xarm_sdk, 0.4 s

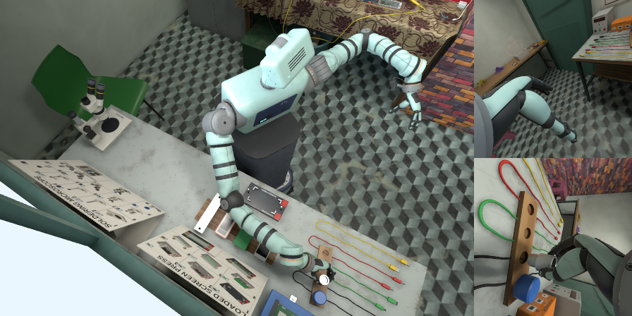R 738 -168 77, 63 -12 -77, 19 98 0, 26, tips 15 22 106, 18 62 107, 3 61 107. L 405 436 228, 5 -31 -95, -100 -10 -2, 81, tips 13 10 103, 18 -89 104, 3 -90 105. Base. Camera 667 -418 1159, -43 18 -89, 48 87 -5
right.set_servo_cartesian([738.4, -168.3, 77.3, 179.8, 40.1, 169.2])
right.set_gripper_position(279)
right.move_thumb(15.1, 22.3, 105.6)
right.move_index(18.5, 62.3, 106.6)
right.move_middle(2.7, 60.5, 106.9)
left.set_servo_cartesian([404.5, 436.2, 228.2, -178.6, -18.3, -84.9])
left.set_gripper_position(850)
left.move_thumb(12.7, 10.3, 103.3)
left.move_index(17.8, -89.0, 104.3)
left.move_middle(3.4, -89.5, 105.2)
base.move(0.0, 0.0, 0.0)

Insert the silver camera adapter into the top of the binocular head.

right.set_servo_cartesian([693.5, -231.0, 135.5, 180.3, 38.7, 165.6])
right.set_gripper_position(122)
right.move_thumb(16.1, 45.7, 98.2)
right.move_index(17.8, 50.9, 104.2)
right.move_middle(3.2, 51.1, 104.1)
left.set_servo_cartesian([404.0, 435.8, 228.5, -178.5, -18.3, -84.9])
